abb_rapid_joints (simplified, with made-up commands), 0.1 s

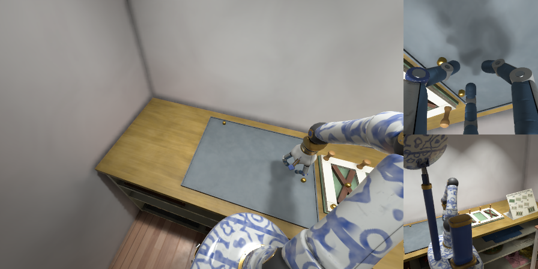R joints 33 35 28 112 -33 34 -13, 504 -97 92, 9 -6 -99, 87 49 5, 37, tips 0 -27 147, 23 13 147, -23 14 147. Torso joints 577. Base. Camera 12 176 776, 60 21 -78, 33 -94 0
MoveAbsJ [33.5,35.3,27.8,112.1,-33.0,34.3,-12.8], v10, fine, tool0;
g_MoveTo 37.4;
Set_thumb [0.0,-26.6,146.6];
Set_index [23.1,13.4,146.8];
Set_middle [-23.1,13.5,146.9];
Set_torso [577.0];
Set_base [0.0,0.0,0.0];

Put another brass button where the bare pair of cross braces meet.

MoveAbsJ [27.1,37.2,28.4,109.1,-35.3,34.4,-12.5], v400, fine, tool0;
g_MoveTo 37.5;
Set_thumb [0.0,-27.2,147.1];
Set_index [23.2,13.6,147.1];
Set_middle [-23.1,13.7,146.8];
Set_base [0.0,0.1,0.0];
